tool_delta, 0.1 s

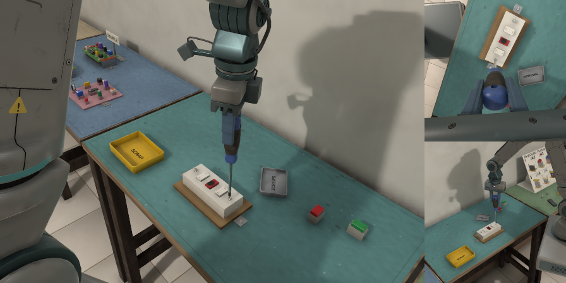R 43 366 508, 0 100 1, 32 -1 95, 31. Base. Camera 589, 1 61 79, 100 -2 0

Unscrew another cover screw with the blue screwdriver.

R499503500500499562491 B500500500
